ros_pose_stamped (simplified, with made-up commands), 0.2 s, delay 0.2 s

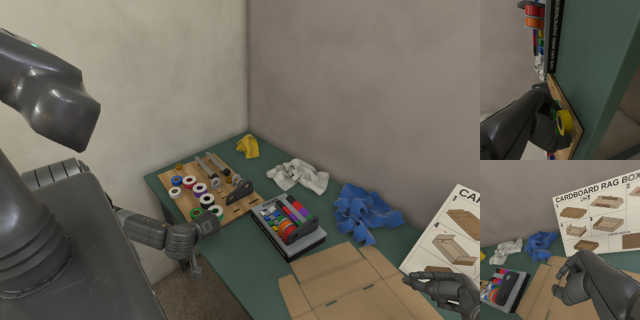R 519 -237 210, -5 78 -62, 95 -14 -26, 3, tips 15 33 124, 16 60 125, 6 44 74, -10 40 66, -21 39 60. L 301 292 33, 13 70 -71, -98 18 0, 30, tips 15 -16 125, 15 -77 126, 6 -43 74, -10 -41 66, -22 -39 59. Base. Camera 71 -235 741, 48 64 -60, 79 -61 -3
right_pose: {position: {x: 0.5187, y: -0.2366, z: 0.2100}, orientation: {x: -0.717, y: -0.544, z: -0.240, w: 0.364}}
right_gripper: {position: 0.0035}
right_thumb: {thumb_x: 0.0149, thumb_y: 0.0333, thumb_z: 0.1241}
right_index: {index_x: 0.0159, index_y: 0.0597, index_z: 0.1250}
right_middle: {middle_x: 0.0062, middle_y: 0.0438, middle_z: 0.0744}
right_ring: {ring_x: -0.0097, ring_y: 0.0403, ring_z: 0.0664}
right_little: {little_x: -0.0211, little_y: 0.0392, little_z: 0.0598}
left_pose: {position: {x: 0.3007, y: 0.2922, z: 0.0330}, orientation: {x: -0.591, y: 0.710, z: 0.245, w: 0.295}}
left_gripper: {position: 0.0296}
left_thumb: {thumb_x: 0.0149, thumb_y: -0.0157, thumb_z: 0.1245}
left_index: {index_x: 0.0148, index_y: -0.0772, index_z: 0.1260}
left_middle: {middle_x: 0.0062, middle_y: -0.0434, middle_z: 0.0743}
left_ring: {ring_x: -0.0095, ring_y: -0.0405, ring_z: 0.0662}
left_little: {little_x: -0.0216, little_y: -0.0389, little_z: 0.0590}
base: {forward: 0.0000, left: 0.0000, turn_left: 0.000}

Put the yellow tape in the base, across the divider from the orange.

right_thumb: {thumb_x: 0.0151, thumb_y: 0.0326, thumb_z: 0.1239}
right_index: {index_x: 0.0159, index_y: 0.0596, index_z: 0.1248}
right_middle: {middle_x: 0.0062, middle_y: 0.0441, middle_z: 0.0743}
right_little: {little_x: -0.0206, little_y: 0.0393, little_z: 0.0592}
left_pose: {position: {x: 0.3015, y: 0.2914, z: 0.0439}, orientation: {x: -0.591, y: 0.710, z: 0.245, w: 0.295}}
left_gripper: {position: 0.0129}
left_thumb: {thumb_x: 0.0160, thumb_y: -0.0348, thumb_z: 0.1214}
left_index: {index_x: 0.0170, index_y: -0.0595, index_z: 0.1227}
left_middle: {middle_x: 0.0062, middle_y: -0.0435, middle_z: 0.0695}
left_ring: {ring_x: -0.0100, ring_y: -0.0406, ring_z: 0.0615}
left_little: {little_x: -0.0204, little_y: -0.0402, little_z: 0.0556}
base: {forward: 0.0001, left: -0.0001, turn_left: 0.000}
